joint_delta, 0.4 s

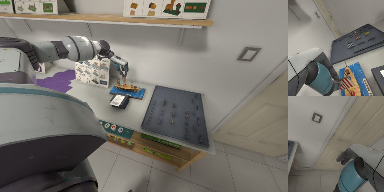R joints 109 56 -51 119 -108 102 -127, 648 -246 496, 0 0 -100, 100 0 0, 119, tips 21 -14 152, 30 130 154, 6 130 155. L joints 86 95 -76 81 138 -62 -75, 543 717 190, 5 -10 -99, -70 70 -11, 0, tips 22 -48 153, 25 -67 155, 9 -55 82. Torso joints 474. Base. Head 48 44. Camera 175 60 640, 49 53 -69, 74 -68 0

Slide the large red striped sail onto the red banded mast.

L488494487495514517479501t502495499i501505498m500499499 B500500500
